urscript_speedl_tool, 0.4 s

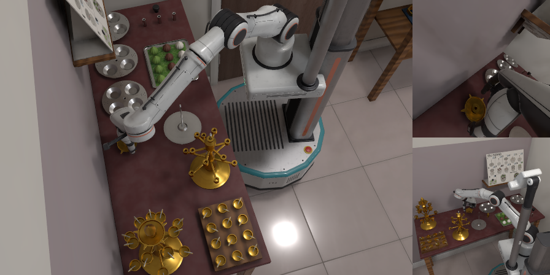R -305 1309 696, -5 100 -5, -51 2 86, 59, tips 21 12 177, 21 121 178, 9 62 106, -14 57 94, -30 55 85. Base. Camera 1358, 0 88 47, 100 0 0

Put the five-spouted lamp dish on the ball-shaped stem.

speedl(in_tool([-0.001, 0.001, 0.006, 0.00, 0.00, 0.00]), a=5)
rq_move(145)
set_thumb([0.000, 0.000, 0.000])
set_index([0.000, 0.000, 0.000])
set_middle([0.000, 0.000, 0.000])
set_ring([0.000, 0.000, 0.000])
set_little([0.000, 0.000, 0.000])
set_base([0.000, 0.000, 0.000])
